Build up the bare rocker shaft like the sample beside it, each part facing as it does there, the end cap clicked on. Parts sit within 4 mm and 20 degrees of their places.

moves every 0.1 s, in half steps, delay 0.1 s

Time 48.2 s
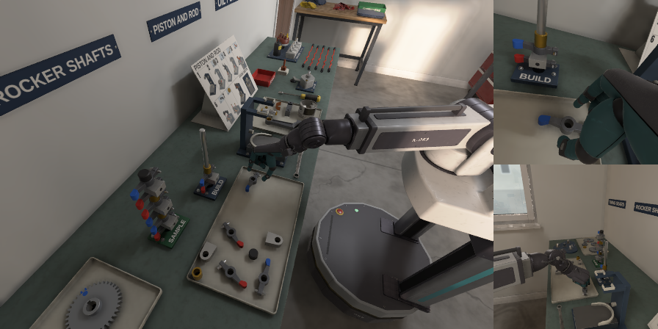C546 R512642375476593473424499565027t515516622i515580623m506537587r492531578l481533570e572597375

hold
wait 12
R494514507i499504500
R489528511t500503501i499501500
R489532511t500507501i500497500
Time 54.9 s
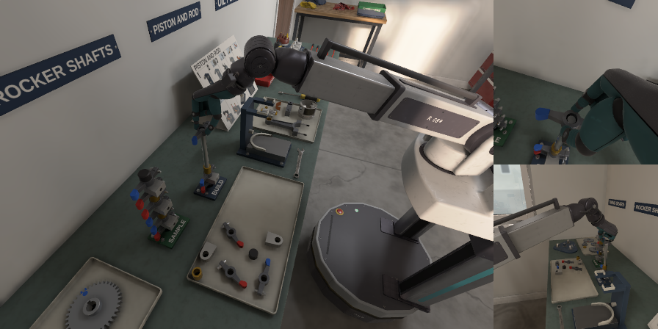C546 R472594371482593469413500550005t517530622i516567623m507533570r492529564l483531556e531555377

hold
R501518502
R501540502
R500560504t500511496i501486497
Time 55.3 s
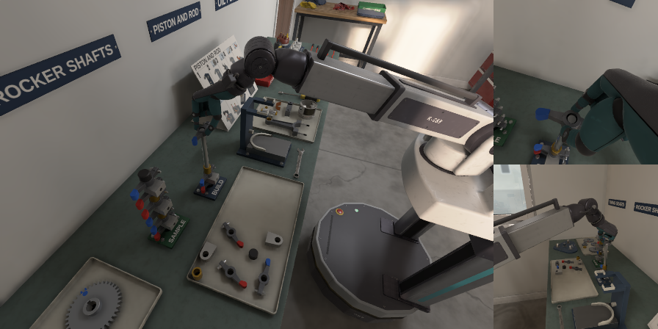C546 R472595371482593469413500550005t517530622i516568623m507533570r492529564l483531556e531557377

R500574504500498500500
R501582504
R501584504
R501574504500498500500
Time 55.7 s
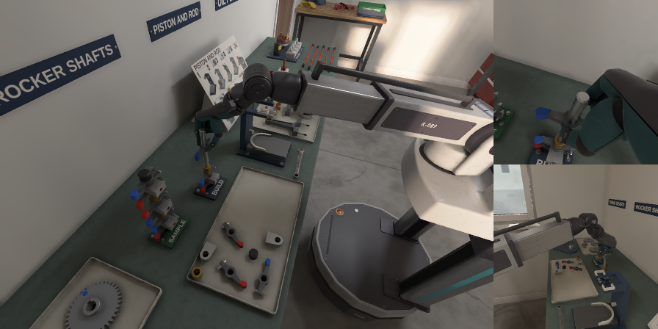C546 R472611371482593469413500549005t516529622i515567623m507533570r492529564l483531556e531570378

R501562504
R501544504
R501528502
R501512502
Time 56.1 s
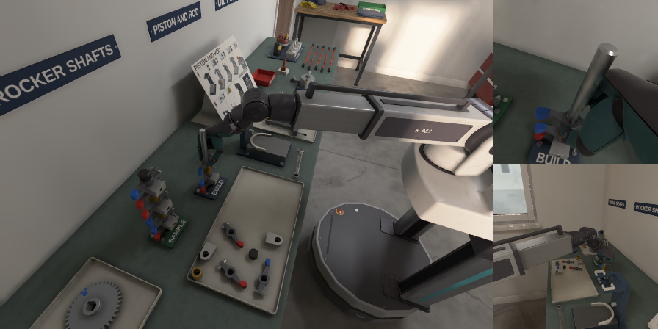C546 R472625371482593468413500548005t516529622i515567623m507533570r492529564l483531556e532582378

hold
hold
R501500504t500506498i501493499
Rt499500500i500499500r500501500
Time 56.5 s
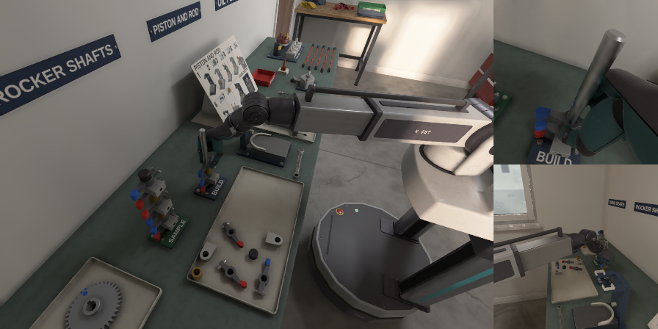C546 R472627371482593469413500549006t516529622i515567623m507533570r492529564l483531556e532584378

R501500502t500499500i500501500r500500499
Rr500499500
R499498503t500499500i500501500r500499500
R501496502t500498500m500500501r500500501l500500501
R503488503t500494500i500505500m500500502
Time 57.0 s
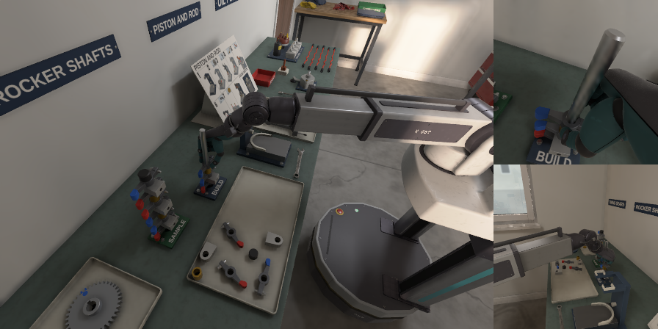C546 R472627371482593469413500549009t516527622i515569623m507533570r493529564l483531556e532584378

R509478505t499491500i500508500m500501507r499501505l500499505
R519472510500498500500t499489500i500511500r499501506l500500509
R534470515500494500500t499489500i500512499m500502511r499500504l500500506
R549472515498490501500t500488500i500512499r500500506l500502508
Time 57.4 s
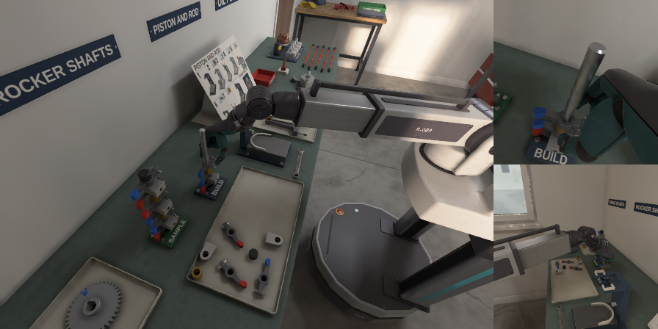C546 R475622372483593469412500547024t516517622i515579623m507533577r492530570l482531563e534580379

R556478512498486501500t500490500m500503505r500500505
R552488501500478500500m499502504r500501503l500501506
R543498485499470498500m499501504r499501502
R534508465499460498500r499501502
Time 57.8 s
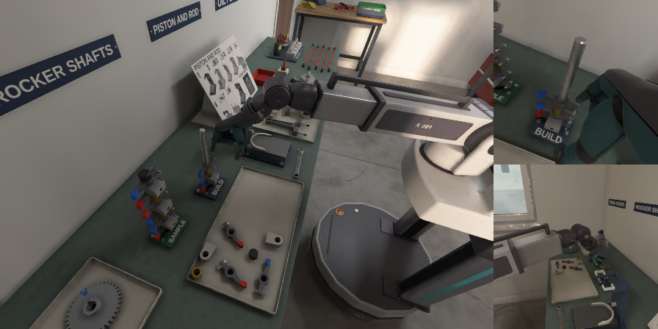C546 R487618373487593466406499535042t515506622i515589622m506536585r492530576l482532569e545577383

R524516447500452500500
R509524432500446500500
R497530422499444498500
R486532417497444499500
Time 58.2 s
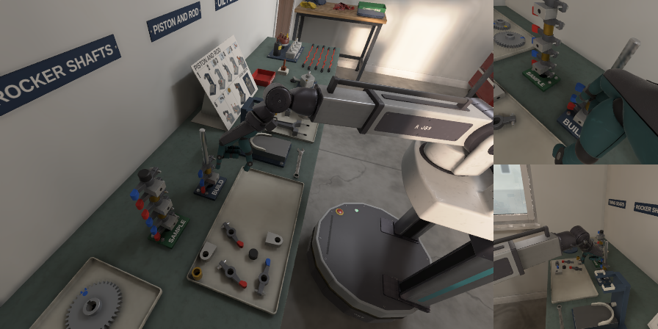C546 R491622359500594465400499498042t515505622i515589622m506536587r491531578l481532570e545579383

R479532416497444499500
R473534412499444498500
R471534410500446500500
R468536409498446501500
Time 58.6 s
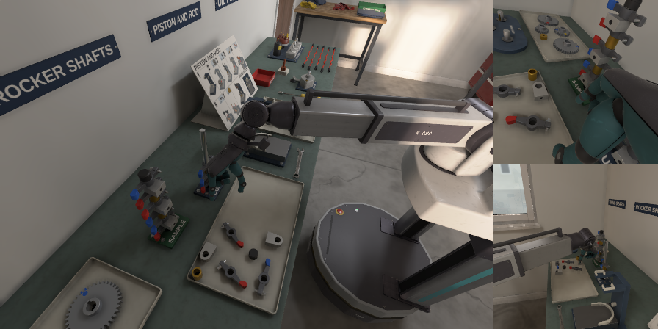C546 R488629340515594468410500457042t515505622i515589622m506536587r491531578l481532570e531585375

R469536411497448499500
R469536416497452499500
R472536423498456501500
R479530442500468500500
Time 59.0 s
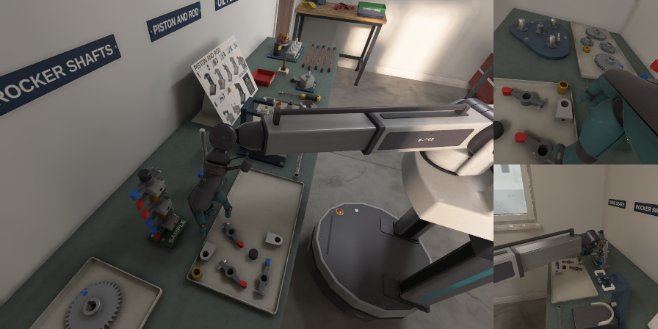C546 R481637321526593476432500426042t515505622i515589622m506536587r491531578l481532570e512592362

R484526461500480500500
R491514482498490501500
R497502497
hold
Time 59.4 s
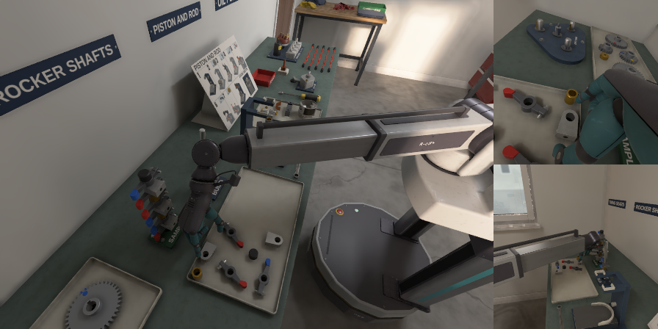C546 R479642314529593480443500418042t515505622i515589622m506536587r491531578l481532570e502597354

R501500502
hold
hold
R496512495t500503500i500497500
R492526490t500507500i500493501
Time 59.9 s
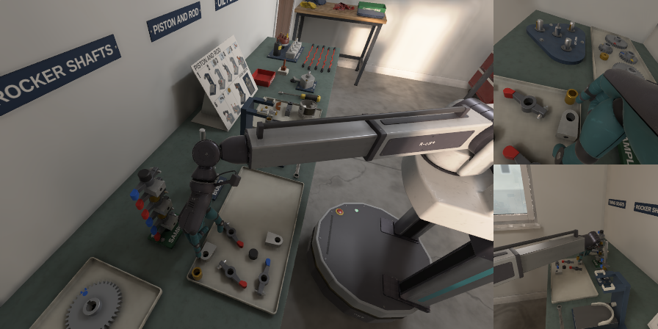C546 R479642314529593479443500418042t515505622i515589622m506536587r491531578l481532570e502597354

R492530490t500510500i500491501
R493530492t500509500i500491500
R496524495i500493500
R499518496t500504500i500493500
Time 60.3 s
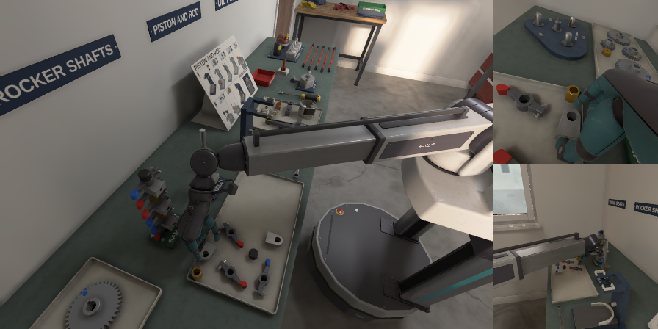C546 R477649311529593479443500418029t516514622i515580623m506536587r491531578l481532570e500602352

R500512500t500504500i500497500
Rt500498500i500497500
R499502503t500504499i501491499m500499497r500500497l501500498
Rt500511497i501484498m501498496r501499496l502499496
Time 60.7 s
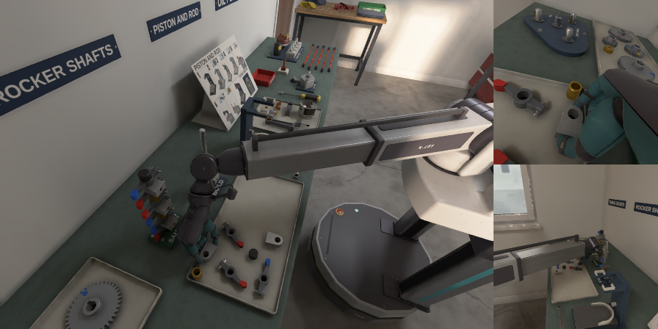C546 R477651311529593479443500418025t516516622i515576623m506536587r491531578l481532570e500605351

Rt501514497i501485498m501498496r501499496
Rt501518496i501483497m500498496r500499496l502500496
Rm500498496r500499496l502500496
Rm500498496r500499496l501499496
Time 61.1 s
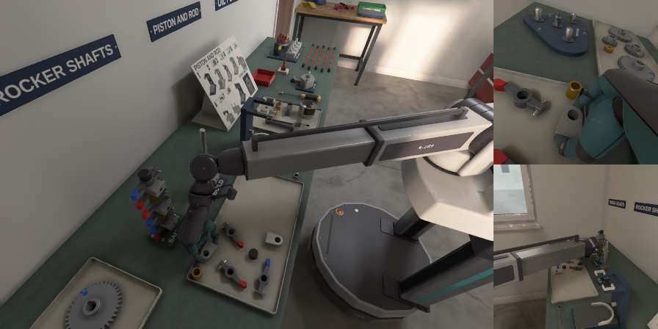C546 R477651311529593479443500418022t515516622i515573623m507534582r492530574l483531566e500605351

R501496502m500499496r500499496l501499496
R503480503500502500500m500499496r500499496l500499496
R506456509500508500500m500499496r500499496
R510430520499520498500m500499496r500499496l500500498
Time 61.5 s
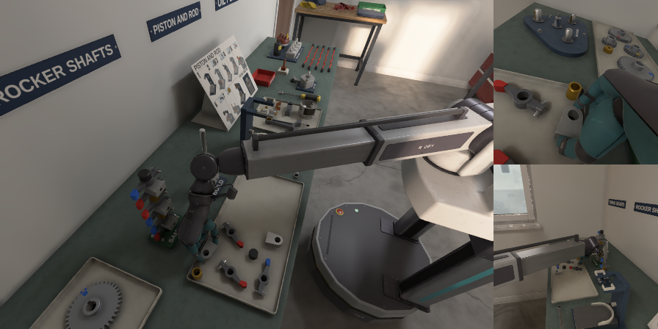C546 R477650311529593479442500418021t515516622i515573623m507532577r492529570l484530560e501603351

R515412533499532498500
R515402543500542500500m500500497r500500497l501501499
R512400551500546500500
R508402557500548500500
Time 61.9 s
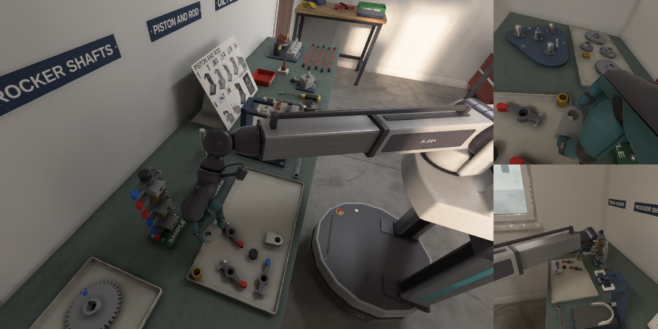C546 R480632317524593473425500434021t516516622i515573623m507531573r492528566l483530558e511588357

R503406561500550500500t500517497m500501498r500501497l500501500
R501412566500550500500
R496416572500552500500
R494422576502552499500
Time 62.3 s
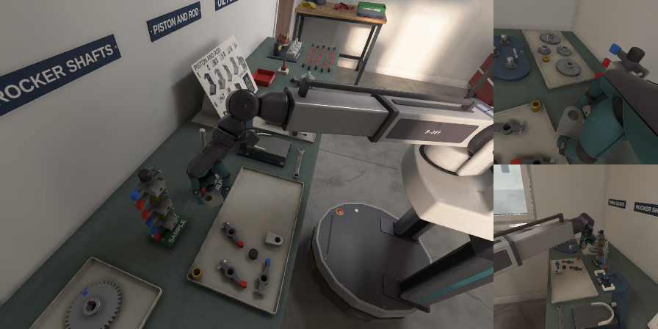C546 R480611330512593466406500466021t515516622i515573623m507532571r492529564l483531557e524570364

R491428581502550499500
R487432587500550500500
R484440590500550500500
R480448592502550499500
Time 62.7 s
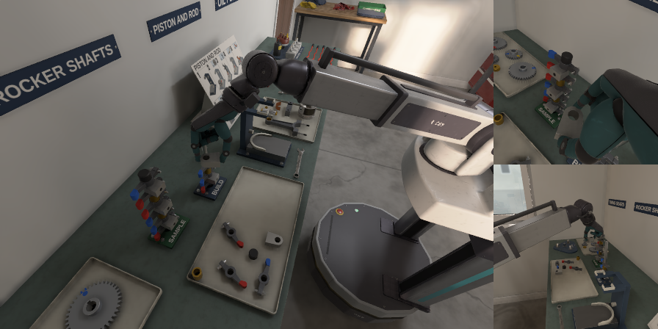C546 R478594347498593463400500505021t515516622i515573623m507532570r492529564l483531557e531556371

R482458589502548499500
R485476575500540500500
R486496557500528500500
R491514536502516499500
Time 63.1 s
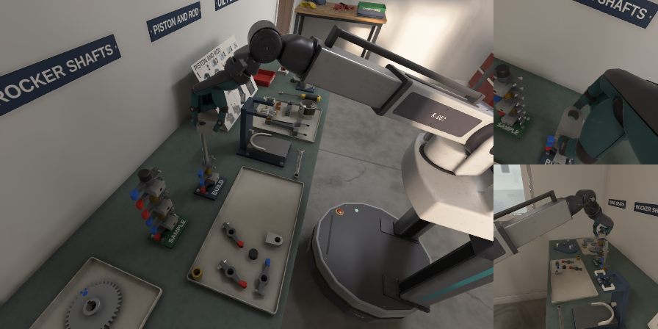C546 R475585366486593466408500539021t515516622i515573623m507532570r492529564l483531557e533548377

R494524517502508499500
R498518507
R500506504
hold
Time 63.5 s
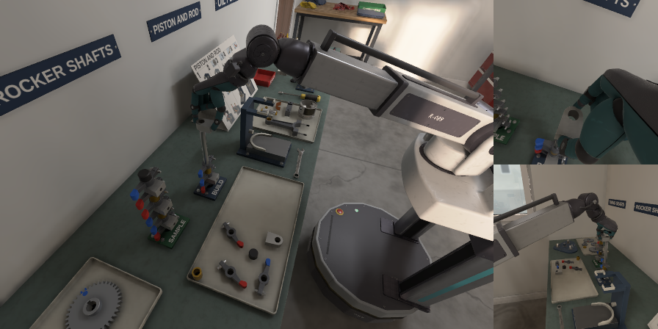C546 R473589371483593468411500546021t515516622i515573623m507532570r492529564l483531557e532551379

hold
hold
R500502500
R499504498
R499506498
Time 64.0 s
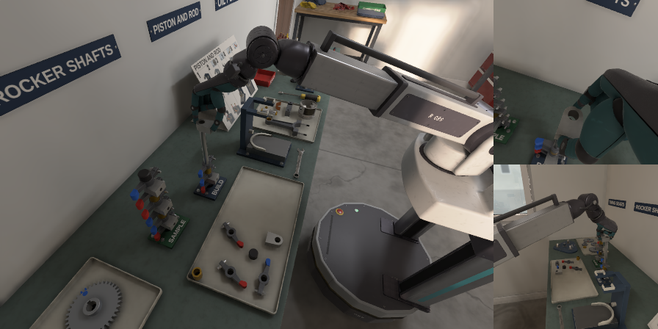C546 R473589370483593468411500546021t515516622i515573623m507532570r492529564l483531557e532552378

R498508501
R499510503
R501512502
R501512502
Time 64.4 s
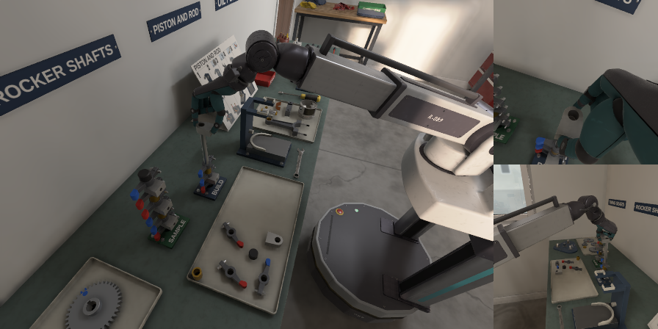C546 R473591370483593468411500546021t515516622i515573623m507532570r492529564l483531557e532553378

R501508502
hold
hold
R499524503
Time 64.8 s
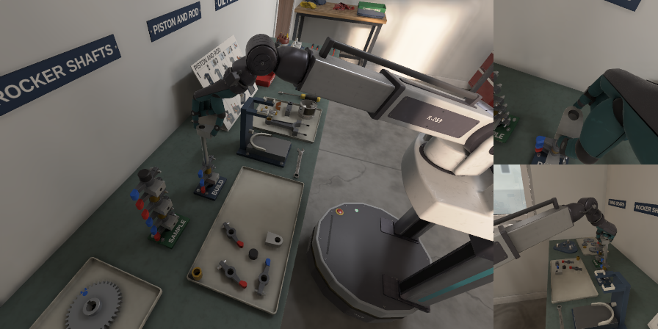C546 R473593370483593468411500546021t514516622i515573623m507532570r492529564l483531557e532555378

R499550503
R500574504
R501590504500502500500
R501588502
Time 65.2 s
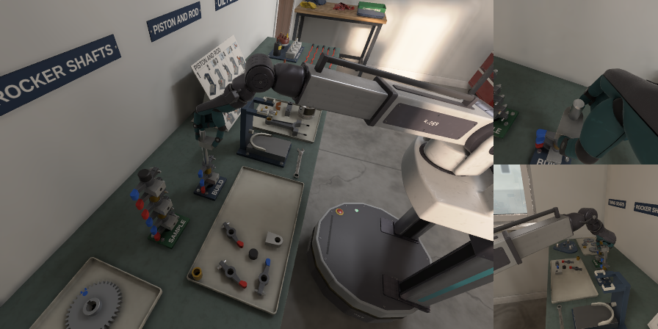C546 R473606370483593468411500546021t514516622i515573623m507532570r492529564l483531557e532564378

R501576502
R501554502
R499534503
R501516502
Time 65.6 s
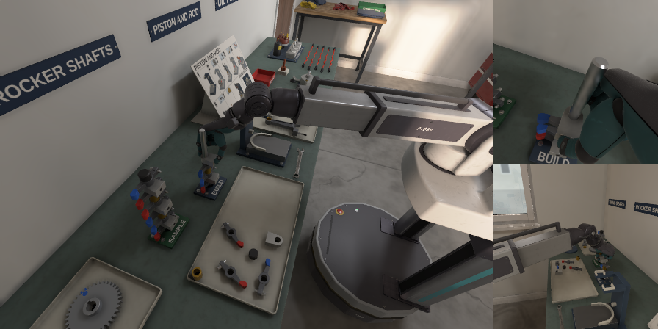C546 R473621370483593468412500547021t514516622i515573623m507532570r492529564l483531557e533578378

R501504502
hold
hold
R499500503t501513498i502487499
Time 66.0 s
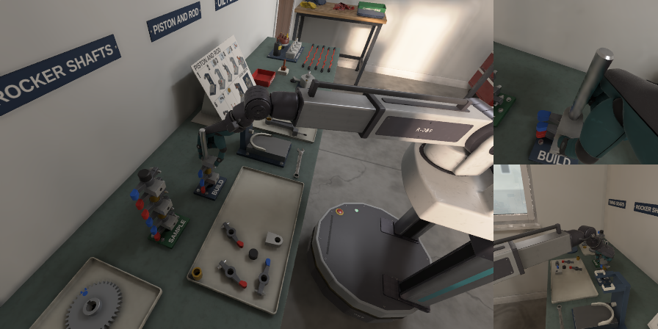C546 R473622370483593468412500547021t514516622i515573623m507532570r492529564l483531557e533580378

Rt500504500i500496500r500500499
Rt500499500i500500499r500500499l500500499
Ri500501500r499500500l500500499
R501500502r499500500l500500501
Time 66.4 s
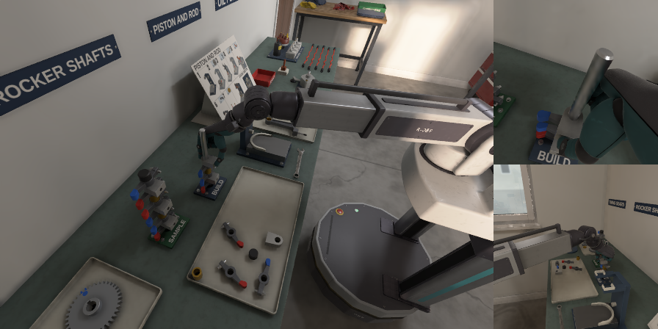C546 R473622370483593468412500547024t514515622i514575623m507532570r493529564l483531556e533580378

R501496502t500499500i500501500r500500501l500500501
R501488504t500497500i500502500r501500500
R505482507t500493500i500507500m500500504r500500503l500500502
R515480511500498500500t500495500i500508500m500501507r499501507l500499506
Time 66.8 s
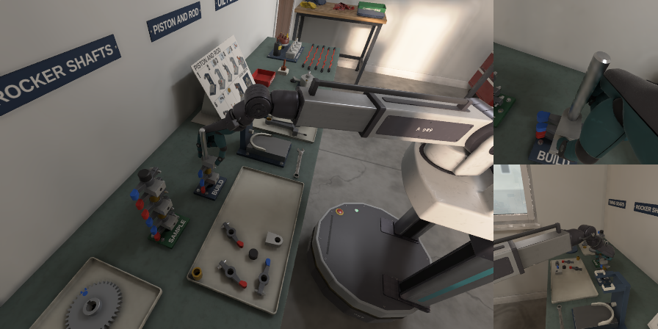C546 R473621370483593468412500547027t514513622i515577623m507532570r493529565l483531557e533579378

R524478516500496500500t500498500m500500509r499501506l500500510
R535480516500492500500m499503510r500501504l500500506
R543480515500488500500r500501503
R543482506500482500500m500503505r500501503l500501502
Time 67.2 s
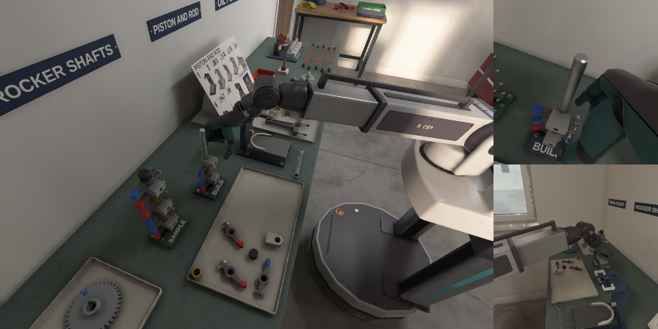C546 R480616373484593468410499543035t514509622i515584623m506534582r492530572l482531564e538575381

R545488493500476500500t500501500m500501503
R543496472499468498500m500501503r499501503l500501502
R540504454499458498500r499501503l500501505
R533518437500450500500
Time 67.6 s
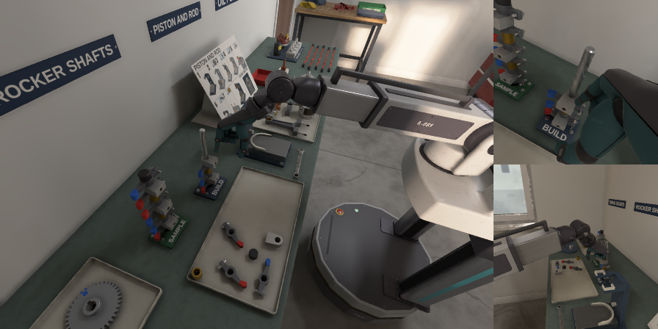C546 R490614369491593465403500523035t514510622i515584623m506536586r491531576l482532567e546573384

R526530425497446499500r500500501l500501502
R517542418497446499500l500500501
R510550416500448500500l500500501
R504558417499450498500
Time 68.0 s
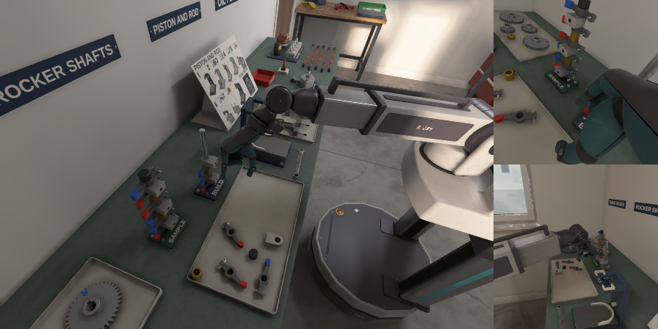C546 R495622352506594465401500483035t514510622i515584623m506536586r491532578l482532570e545578380

R500562418497452499500
R496564424498454501500
R494562431499460498500
R493550449499472498500
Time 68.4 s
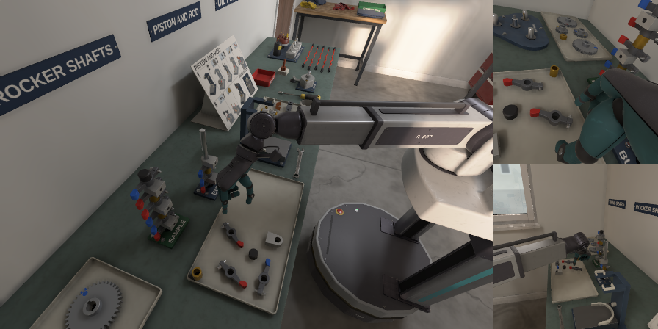C546 R496635334518594469414500450035t514510622i515584623m506536586r491532578l482532570e536589371

R494538468498484501500
R497522486498492501500
hold
hold
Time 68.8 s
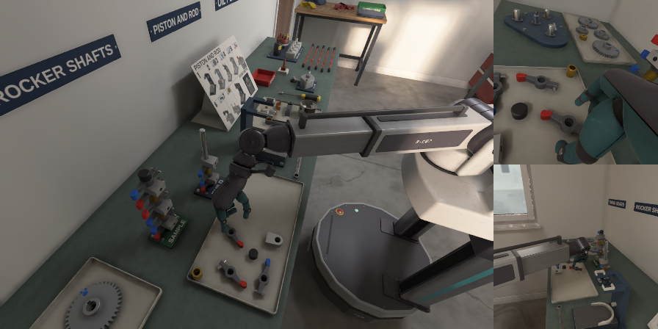C546 R495642328521593471420500440035t514510622i515584623m506536587r491532578l482532570e530597366

hold
R496504501t500503500i500497500
R495510498t500507500i500494500
R495514498t500510500i500491500
R495514498500498500500t500509500i500490500
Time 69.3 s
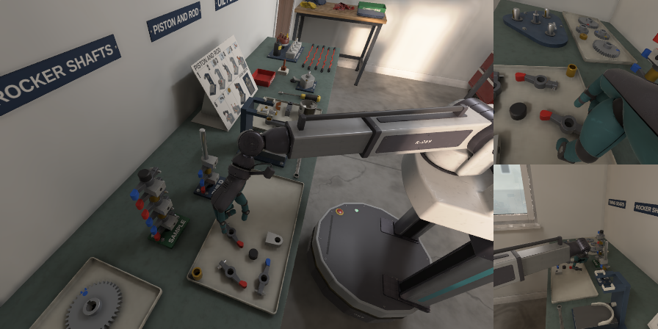C546 R494644327521593471420500440028t515515622i515580623m506536587r491532578l482532570e529598365

R495514498i500489500
R494514496t500504500i500489500
R492516497t500504500i500495500
R492520497t501506500i501495500
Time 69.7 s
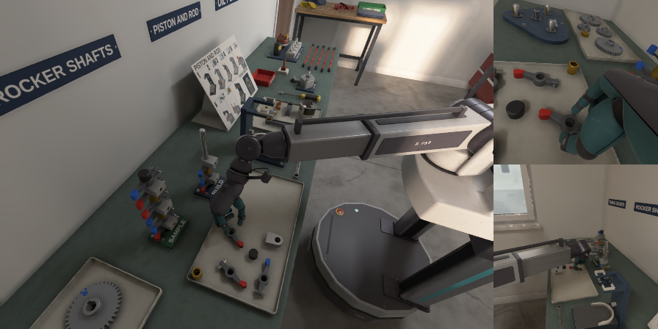C546 R493647326522593471420500439014t515523622i515566623m506536587r491532578l482532570e527601364

R495520498
R498518501t500505500
R501512502t500502500i499500500
R501508502t500505498i500494499m500500499
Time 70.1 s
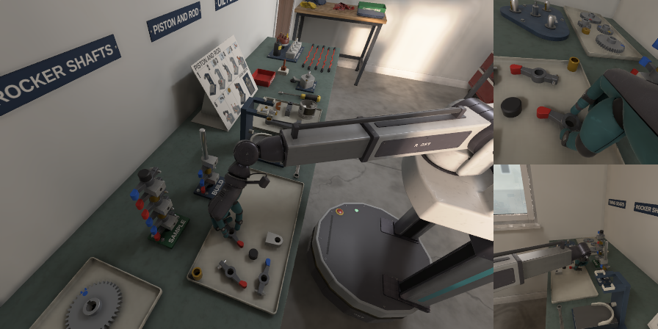C546 R492651326522593471420500439010t515526623i516566623m506536587r491532578l482532570e526604364

Rt500510497i501489498m500498496r500499496l501499497
Rt500506498i501492499l502499496
Rt500507498i501494499m500498496r500499496
Rm500498496r500499496l501500497
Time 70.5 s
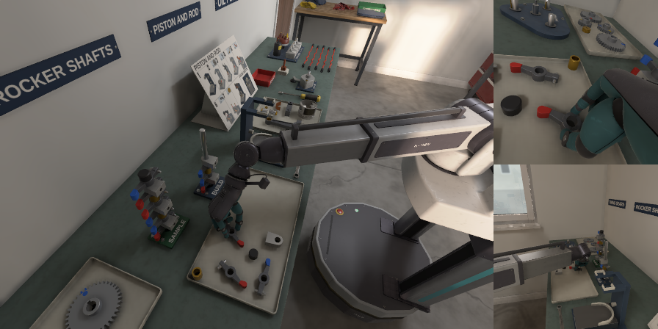C546 R492652326522593471420500439009t515526622i515564622m506535584r491531576l482531567e526605364

Rm500499496r500499496l501500497
Rm500499497r500499496
R499496503m500500497r500499496l501500498
R500480504
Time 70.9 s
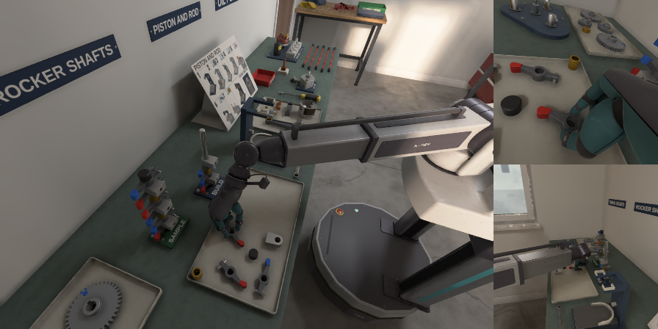C546 R492652326522593471420500439008t515525622i516564622m506533579r491530572l483531563e526605364

R499456509500506500500
R500428522500516500500
R500404537500524500500
R499394546500532500500t502509498i501493499m500500499r500500497
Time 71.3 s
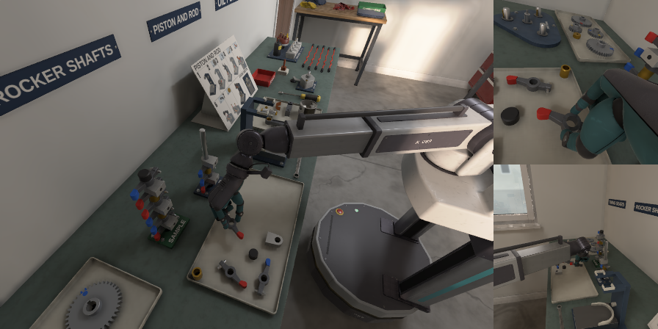C546 R492640329519593470416500446008t514525622i516564623m506533577r492529570l483531562e528597365

R497390551500538500500t502510498i501492499m500500498l501500499
R494392554500538500500t502511497i501491498m501499496r500500496l501500498
R489394558500540500500t501513497i501489498m501499496r500499496l501500497
R484398562500542500500t501514496i501488497m500499496r500500496
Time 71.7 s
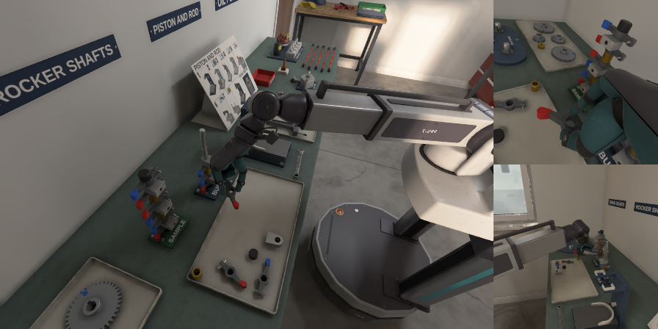C546 R491616340510593466404500472007t515526622i516564622m507533574r492529568l483531560e536577371

R476402565500542500500i502487497m500500497r500500496
R467410569500542500500l500500499
R460418572500542500500m500500498r500500497
R450430576500542500500
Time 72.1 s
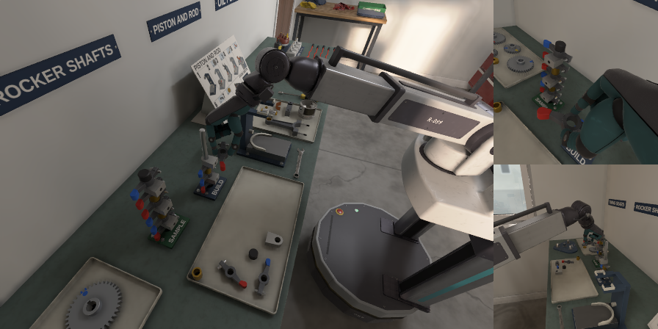C546 R485595354498593464400500504007t515526622i516564622m507533571r492529565l483531557e538559376

R445444573500540500500
R449470561500532500500
R458496547500522500500
R472518528501512502500
